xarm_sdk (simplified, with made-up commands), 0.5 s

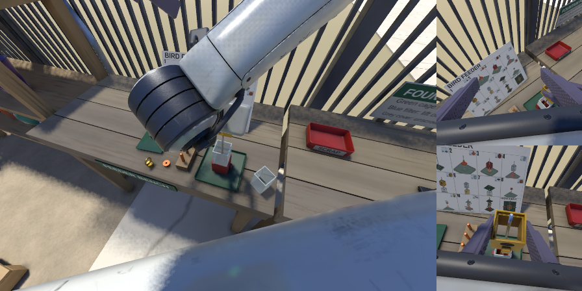R 427 -95 278, 66 -37 -66, -49 -87 0, 59. L 529 25 482, 40 -68 -61, -87 -50 -1, 128. Base. Head -12 54. Camera 142 -15 542, 58 -13 -81, -21 -98 0
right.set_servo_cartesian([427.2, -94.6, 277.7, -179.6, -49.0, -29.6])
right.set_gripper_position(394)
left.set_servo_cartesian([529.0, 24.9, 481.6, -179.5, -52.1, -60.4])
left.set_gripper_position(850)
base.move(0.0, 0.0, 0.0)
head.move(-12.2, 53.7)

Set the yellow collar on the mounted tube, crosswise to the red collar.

right.set_servo_cartesian([427.1, -94.7, 198.8, -179.5, -48.8, -29.5])
right.set_gripper_position(328)
left.set_servo_cartesian([529.4, 24.9, 481.5, -179.5, -52.1, -60.3])
